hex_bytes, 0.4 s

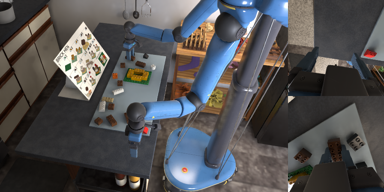R -77 971 1359, 0 100 0, 48 0 88, 31. L -17 911 602, 0 100 0, 19 0 98, 94. Base. Camera 1910, 1 71 71, 100 -2 0

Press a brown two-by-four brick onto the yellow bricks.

7F67F66F480080081CFF5800800800800800800000800800800
